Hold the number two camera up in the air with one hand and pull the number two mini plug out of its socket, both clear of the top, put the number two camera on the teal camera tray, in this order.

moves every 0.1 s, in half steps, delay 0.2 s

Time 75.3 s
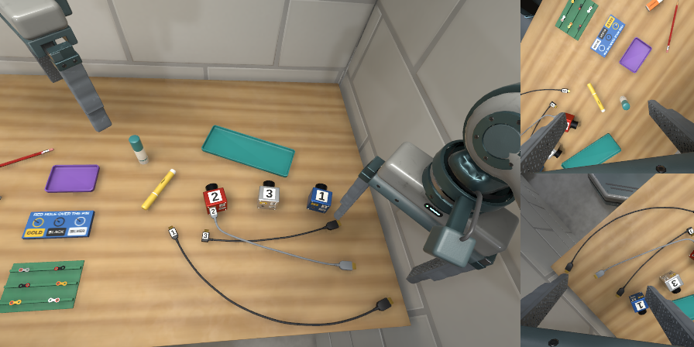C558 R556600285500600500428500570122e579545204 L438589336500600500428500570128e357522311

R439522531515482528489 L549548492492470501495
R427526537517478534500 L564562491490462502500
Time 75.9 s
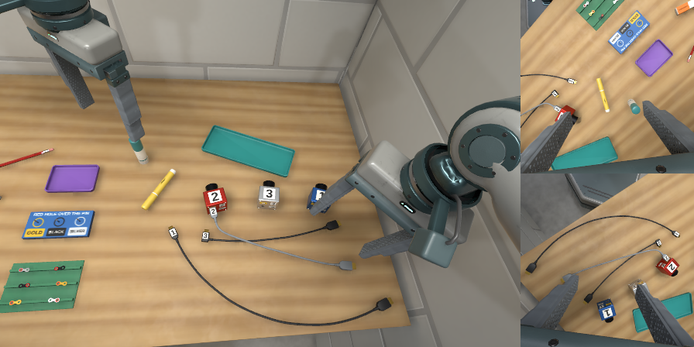C558 R541606293476597509422475557090e580557206 L450601335498600493413502549111e371518315

R415524540520476539489 L576574488491454500495
R417526539520476539500 L576574488491456500500
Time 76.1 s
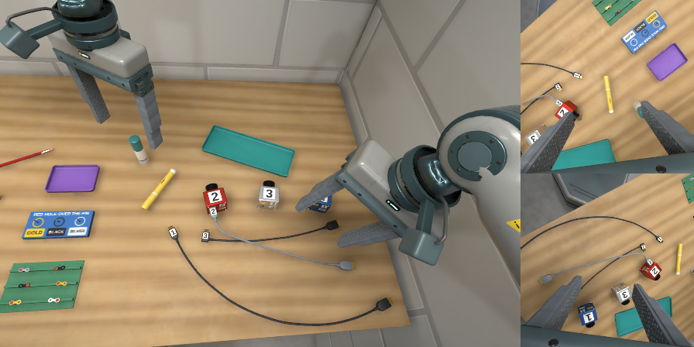C558 R535608297465593512422464551080e580562208 L456607334499599490408503538106e378518318

R419524540520476539489 L576574488489456500494
R419524540520476539500e478576534 L576574488489456500500
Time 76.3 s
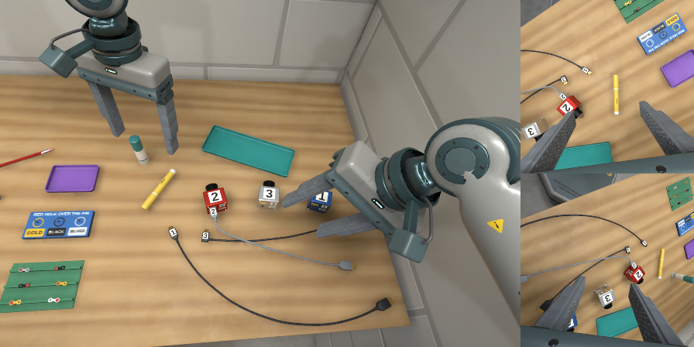C558 R528610300455588514423453543069e579569210 L462613333499599487403503526101e385518320

R417522539520476539491e472576536 L576574488489454500496
R419524538519478538500e466584537 L575574491490454502500
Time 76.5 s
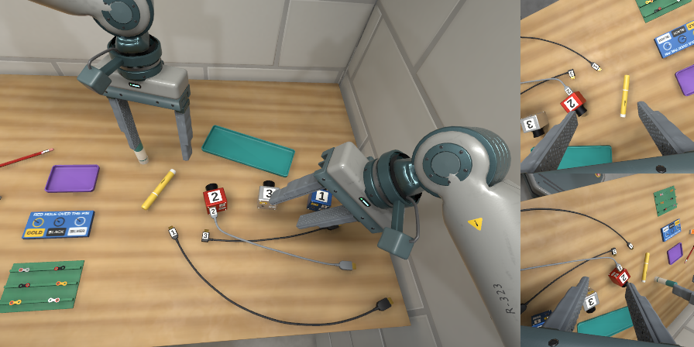C558 R522612304444582515426443535058e578575212 L468619333501599484401503514095e392519322

R420528536519478538494e461588539 L575574491489454500496e578548533
R425534533520478539500 L573574492491456500500e570558535
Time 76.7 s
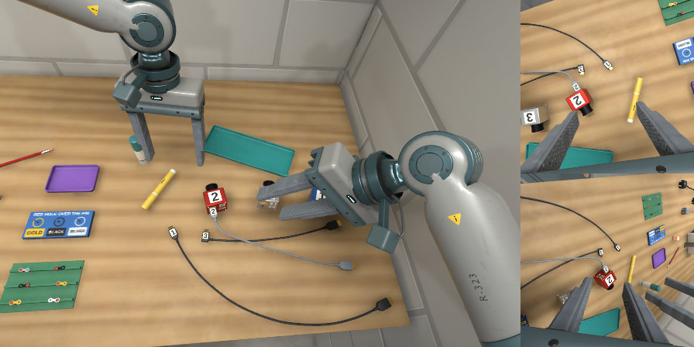C558 R515614307435575515430434527049e576581215 L474626332502598481400502501091e399521324

R429542532520476539500 L570576491491456500500e565562533
R439544525518478536500 L558568492492462501500e561550523
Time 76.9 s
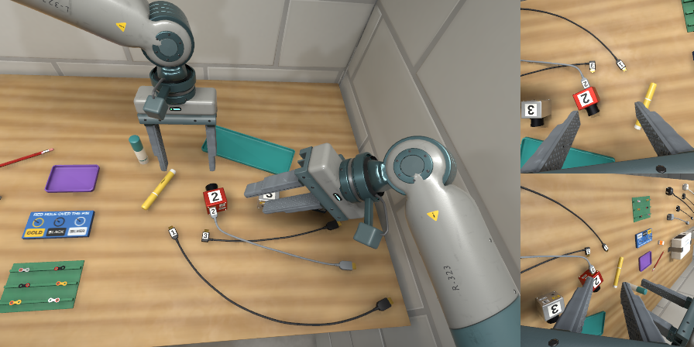C558 R509616310427567514436426520043e573588218 L480632332504598479401501489087e405525327

R452540519513482529500 L547554492494468501500
R467530510509488520500 L530534493496478500500
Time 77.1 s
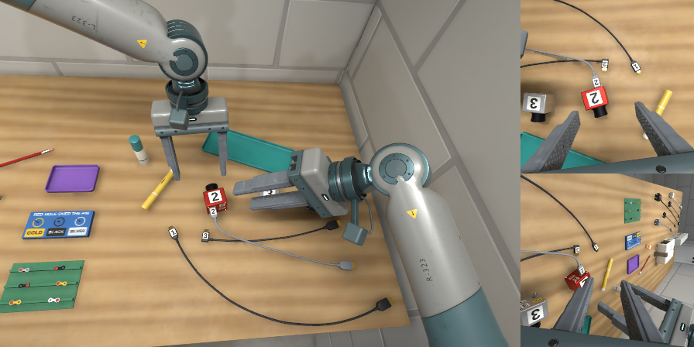C558 R504620313419558512443418512043e569595221 L485638331506597477403500477087e409529329

hold
L505506496
